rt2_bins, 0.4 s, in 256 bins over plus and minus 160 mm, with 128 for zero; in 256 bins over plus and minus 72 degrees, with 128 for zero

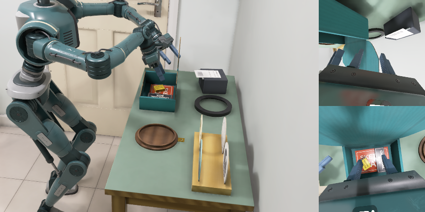R 551 -140 134, 46 0 -89, -3 -100 -1, 56. L 606 -11 158, 62 -60 -50, 78 54 32, 48. Base. Camera 483 -1628 858, 4 86 -51, 100 -1 5

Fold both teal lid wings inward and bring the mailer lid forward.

0 128 128 128 128 128 128 126 118 146 212 159 52 81 144 128 128 128
